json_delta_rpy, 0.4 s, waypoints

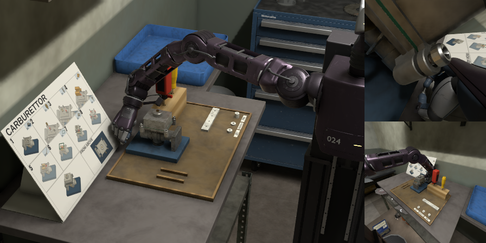R 100 -679 919, 4 -17 -98, 99 11 2, 7, tips 15 25 91, 15 51 92, 6 37 57, -8 35 51, -18 34 46. Base. Camera 1512 135 2002, -78 -34 -53, -41 91 1

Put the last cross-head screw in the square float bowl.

{"arm": {"position": {"x": -0.5, "y": 1.8, "z": 159.1}, "rotation": {"roll": 0.2, "pitch": 0.4, "yaw": -0.5}, "grip": 0.03, "thumb": {"thumb_x": -0.7, "thumb_y": 2.0, "thumb_z": -1.1}, "index": {"index_x": 0.5, "index_y": -3.7, "index_z": -1.6}, "middle": {"middle_x": 0.0, "middle_y": 0.0, "middle_z": 0.5}, "ring": {"ring_x": -0.1, "ring_y": 0.0, "ring_z": 0.2}, "little": {"little_x": -0.4, "little_y": 0.0, "little_z": 0.1}}}
